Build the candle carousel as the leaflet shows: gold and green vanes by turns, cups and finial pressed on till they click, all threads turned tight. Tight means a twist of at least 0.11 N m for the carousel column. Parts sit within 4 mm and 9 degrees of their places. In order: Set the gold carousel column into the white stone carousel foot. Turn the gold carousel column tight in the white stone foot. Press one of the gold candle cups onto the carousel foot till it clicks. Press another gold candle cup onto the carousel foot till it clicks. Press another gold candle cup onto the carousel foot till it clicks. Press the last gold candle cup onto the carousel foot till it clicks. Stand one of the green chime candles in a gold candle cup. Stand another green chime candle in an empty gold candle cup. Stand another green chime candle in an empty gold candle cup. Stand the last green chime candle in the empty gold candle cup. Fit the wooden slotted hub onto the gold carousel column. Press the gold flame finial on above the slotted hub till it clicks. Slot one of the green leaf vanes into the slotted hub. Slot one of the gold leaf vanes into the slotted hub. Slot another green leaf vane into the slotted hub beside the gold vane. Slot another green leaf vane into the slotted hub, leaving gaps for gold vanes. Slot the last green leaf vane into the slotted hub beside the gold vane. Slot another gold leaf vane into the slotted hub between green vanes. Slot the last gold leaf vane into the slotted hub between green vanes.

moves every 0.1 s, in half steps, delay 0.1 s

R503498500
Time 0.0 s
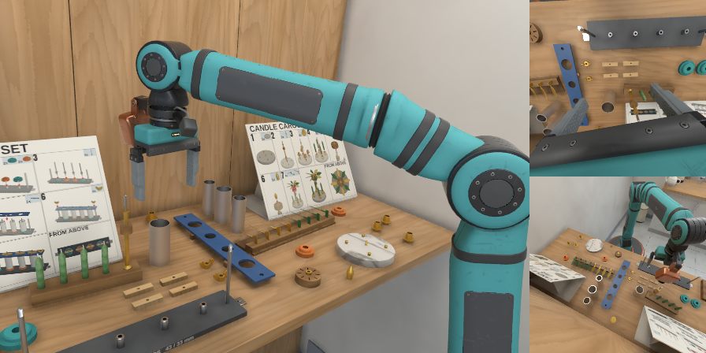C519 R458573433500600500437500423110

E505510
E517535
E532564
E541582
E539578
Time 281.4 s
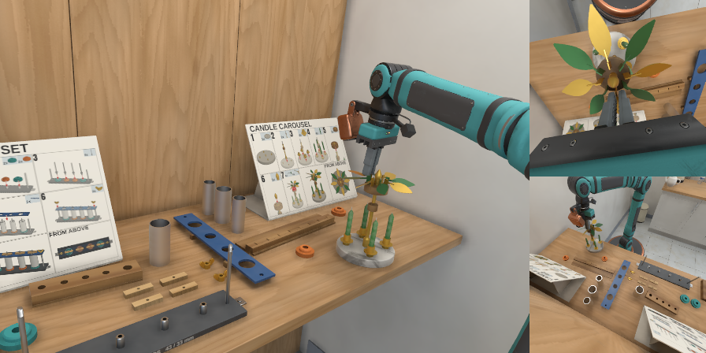C519 R571576497494600506427500432006

hold
hold
hold
hold
R500498497500500500510
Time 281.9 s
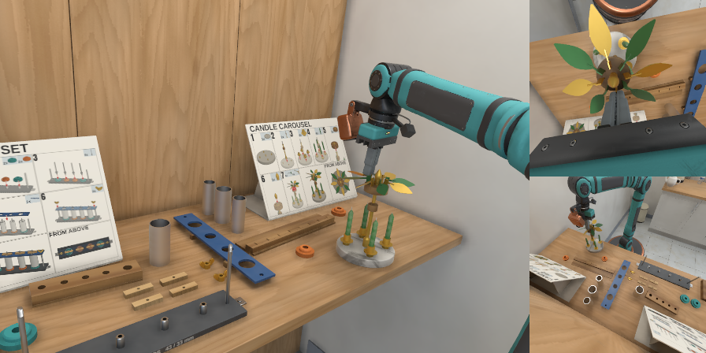C519 R571576497494600507427500432001

R501498499500500500506
hold
hold
hold
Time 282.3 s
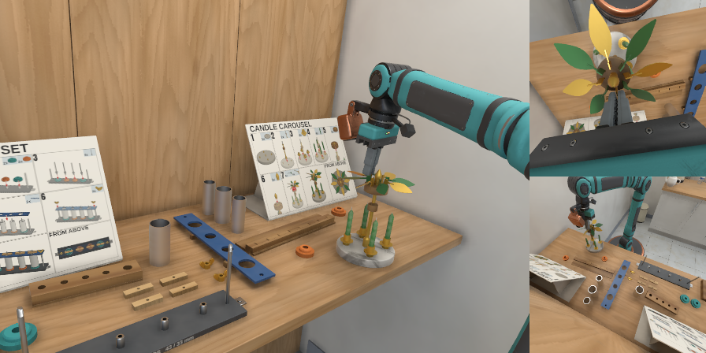C519 R571576497494600507427500432003

hold
hold
R500480497
R500458497
R500424497
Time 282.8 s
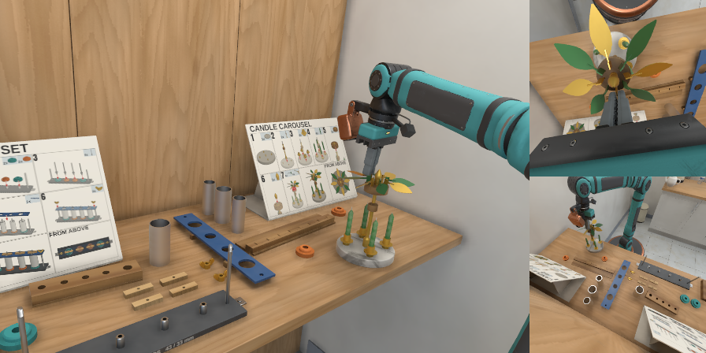C519 R571575497494600507427500432003

R503398497500500500540
R503384497497500497540
R504388496494500495540
R501416496491500492540
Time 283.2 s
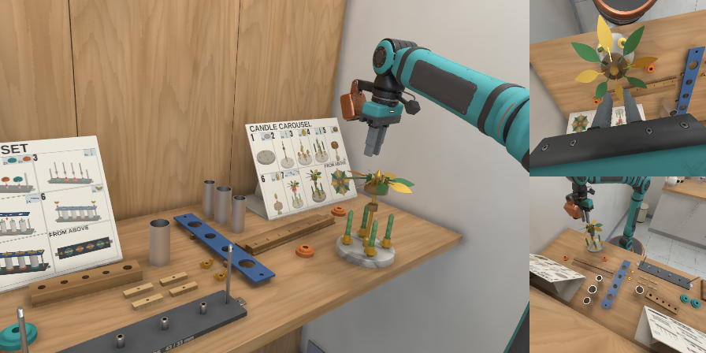C519 R571560497495600507427500431031

R503450494490500490540
R503478494491500492540
hold
hold
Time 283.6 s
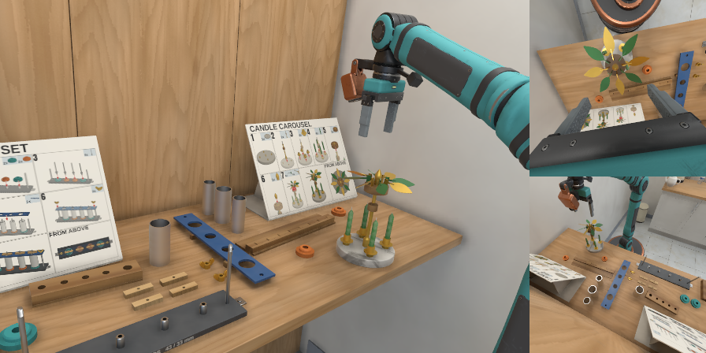C519 R571549496500600501427501431110

hold
hold
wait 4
R504510490499512499485
R508528483496528499460
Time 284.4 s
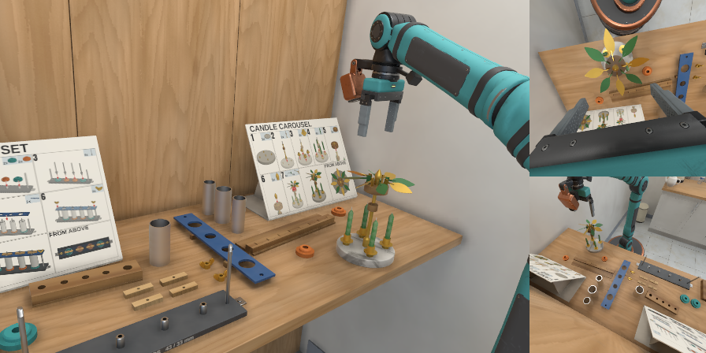C519 R571549496500600500427500432110

R513554468494554497460
R517574457493574496460
R518586449492586497460
R518586449492586498460
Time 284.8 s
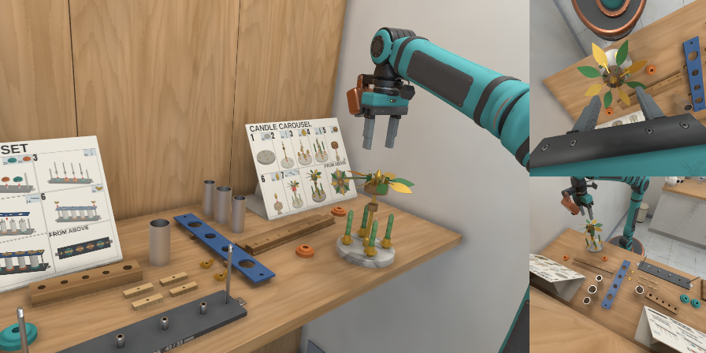C519 R574559491501600496409500459051

R514572456492572497468
R511552468494554499500
R506528483496532500500
hold
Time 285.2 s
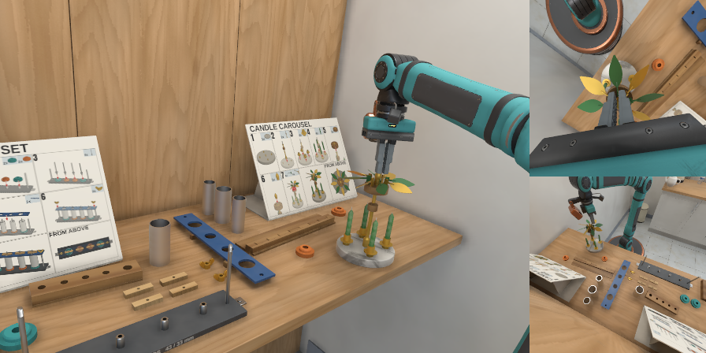C519 R576571484500600492400500500006

R502500496
hold
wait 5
R500506498
R502512498
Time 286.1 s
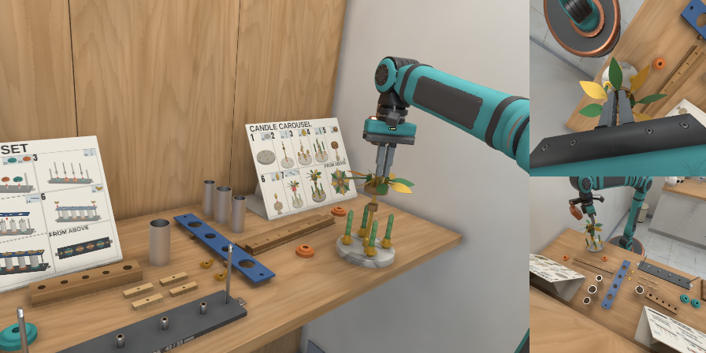C519 R576572484499600491400500503006

R502518498
R502518498
hold
hold
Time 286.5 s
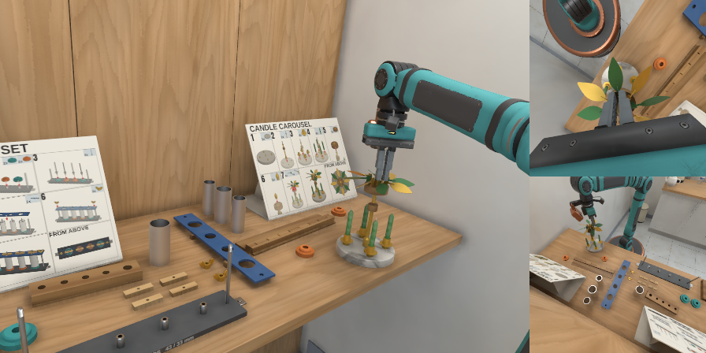C519 R576575484499600491400500503006

hold
R502498498500500500494
hold
hold
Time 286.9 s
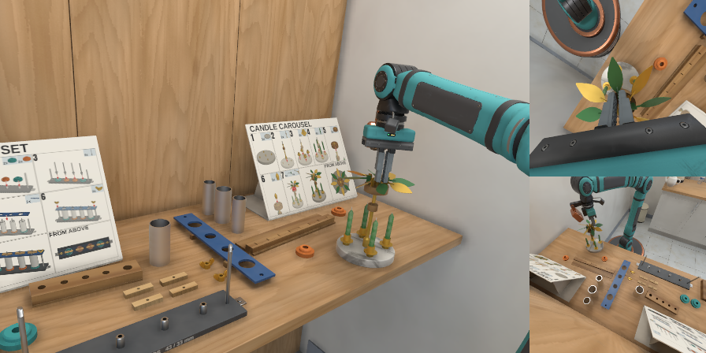C519 R576576484499600491400500503001

hold
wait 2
R500498498502502500500
R500498498502504500500
R500498498500504500500
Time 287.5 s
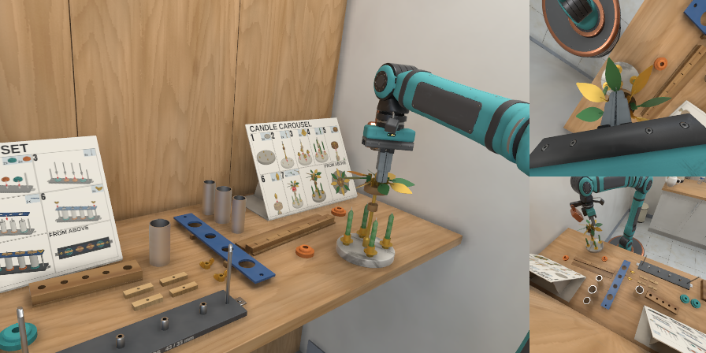C519 R576576484499600491400500503001

R500498498500504500500
hold
hold
R502498498500498500500
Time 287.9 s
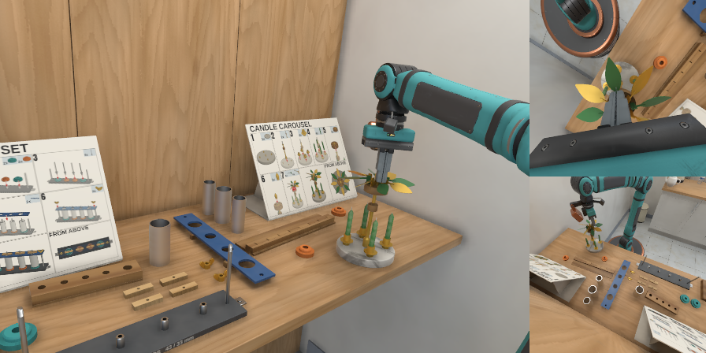C519 R576576484499600491400500506001

R502498498500494500500
hold
hold
hold
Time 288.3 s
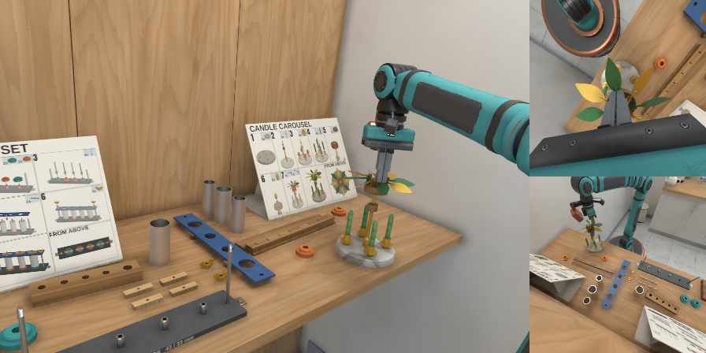C519 R576576484500600491400500503001

R502498498500500500510
R502498498500500500506
hold
hold
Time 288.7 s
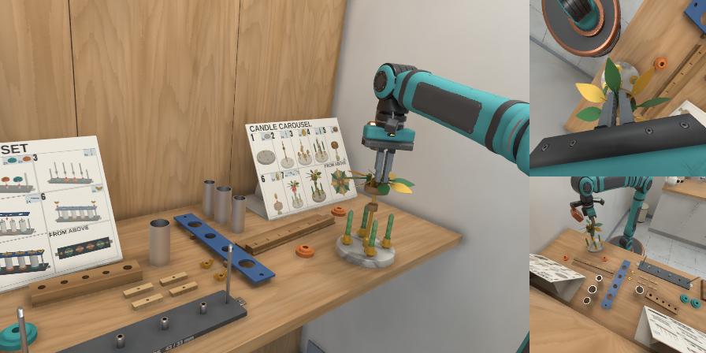C519 R576576484500600491400500503003

hold
hold
R502478498
R500456498500504500500
R496438500500524500500
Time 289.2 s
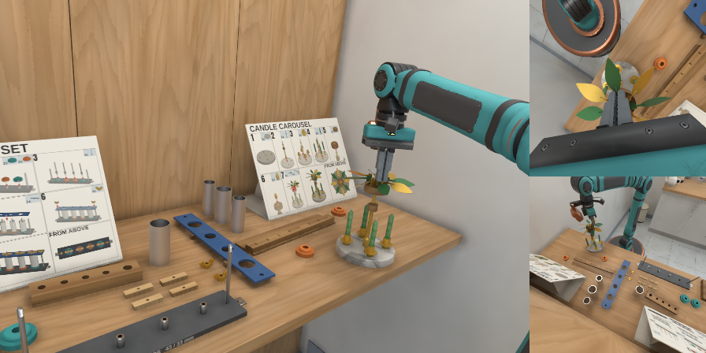C519 R576574484500600491400500503003

R488436502500548500504
R484452505500572500500
R481474507500588500504
R481500507500592500500
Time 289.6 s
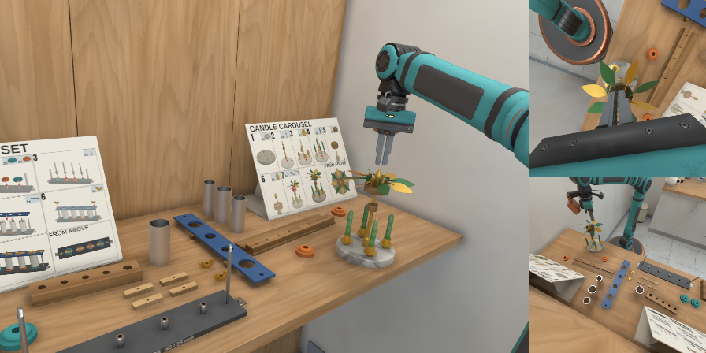C519 R574564485497600492405500533006

R481518506500588500500
R486538504500560500500
R494548502
R499538499
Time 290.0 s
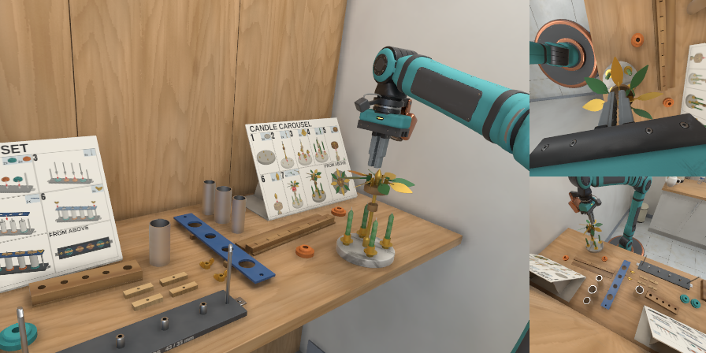C519 R571568486494600494430500572006

hold
hold
R501498499
hold
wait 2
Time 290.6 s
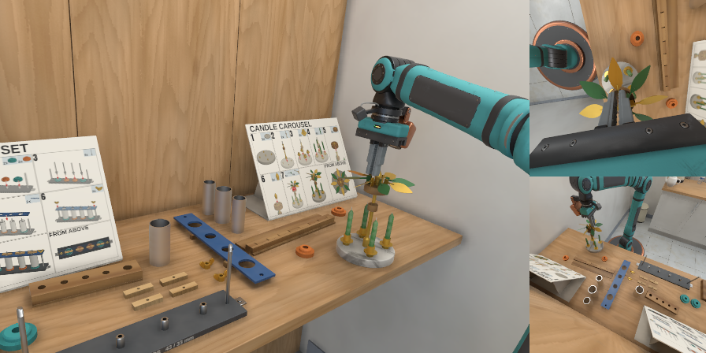C519 R571572486494600494431500572006

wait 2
R501504499
R501512499
R501518499
R503516497
R503510497
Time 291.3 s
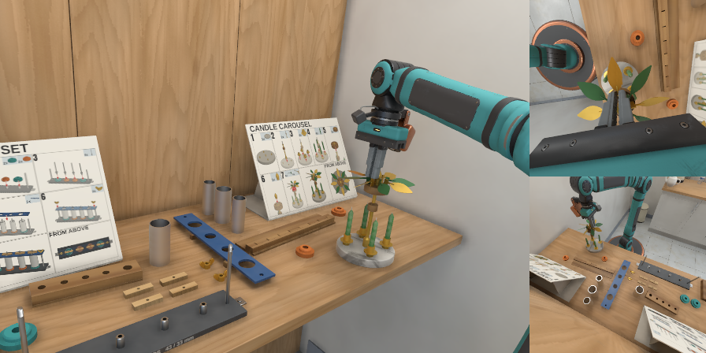C519 R571574486494600494431500572006

hold
hold
R500498497500502500494
hold
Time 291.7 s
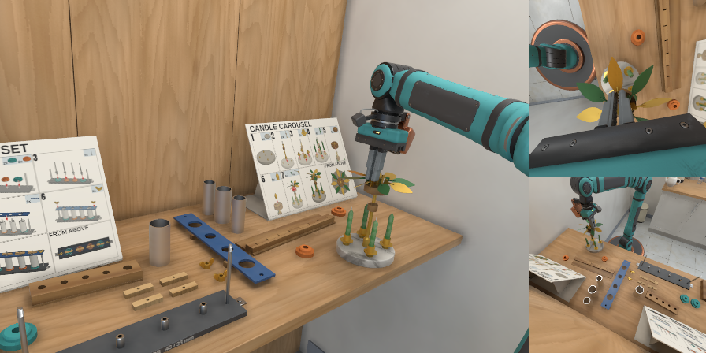C519 R571576486494600494431500572005

hold
R501498499
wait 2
R501498499501500501510
R501498499501500501506
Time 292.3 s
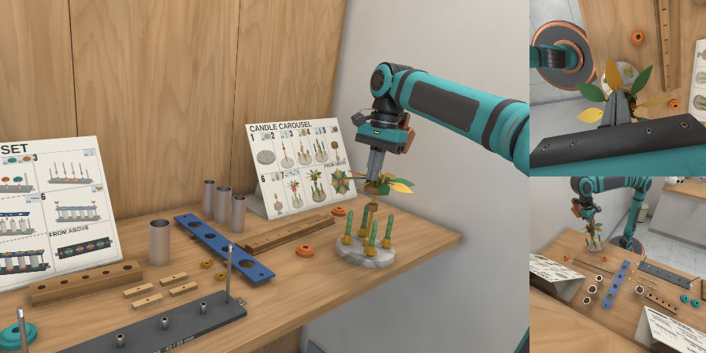C519 R571576486494600494432500573001

hold
hold
hold
hold
R500480497
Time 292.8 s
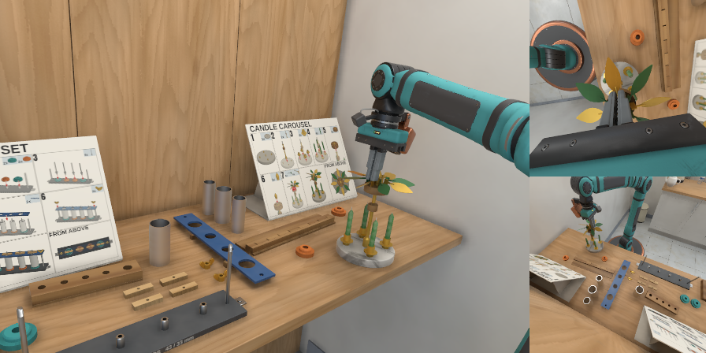C519 R571576486493600494432500573003

R500458497
R501424499
R501400499500500500540
R501384499503500497540
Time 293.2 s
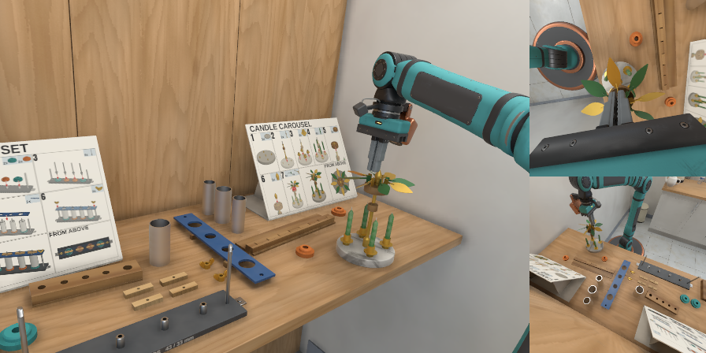C519 R571567486493600495432499573003

R501388499504500493540
R503416500507500490540
R503450500510500490540
R504478498507500493540
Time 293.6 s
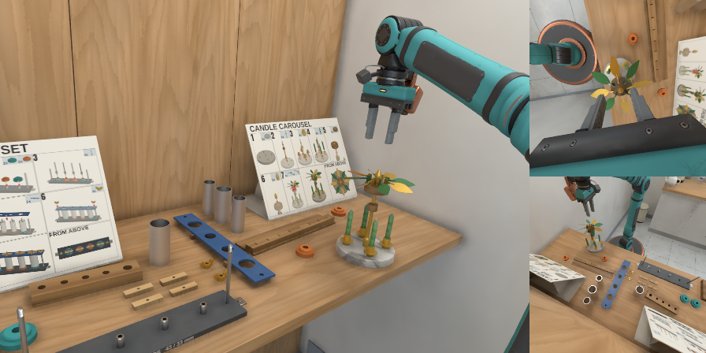C519 R571550487497600497432500573043

R503492497504500496540
R501496499501500499540
R501498499500500500540
R501498499500500500523
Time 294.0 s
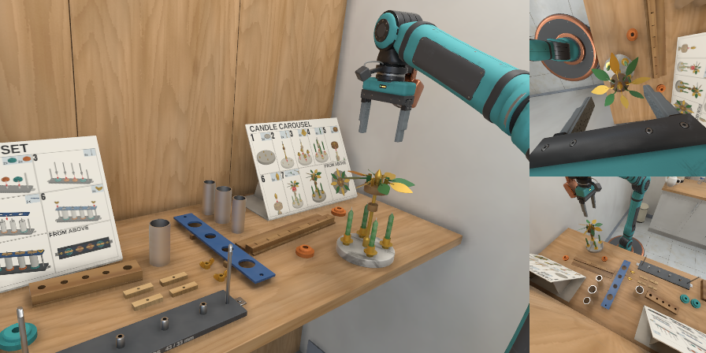C519 R571549487500600500432500573098

hold
hold
hold
hold
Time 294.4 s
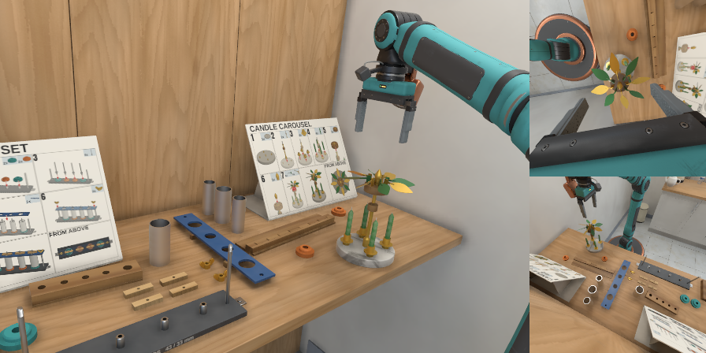C519 R571549487500600500432500573110

hold
hold
hold
hold
